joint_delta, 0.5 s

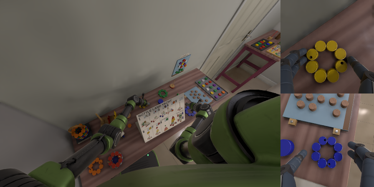R joints 60 -1 90 41 -72 70, 372 -594 907, 20 -39 -90, -84 -54 5, 100, tips 0 -59 146, 12 58 147, -12 58 146. L joints -35 28 43 47 -50 62, 573 -178 869, 43 -18 -88, -46 -89 -5, 99, tips 0 59 146, 12 -57 147, -12 -58 146. Torso joints 790. Base. Camera 102 -21 1783, 53 -15 -83, -27 -96 0

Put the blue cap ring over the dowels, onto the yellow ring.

R500501499500500500501t500499500i500500500m500500500 L500504490504504494476t500488500i500512500m500513500 B500500500
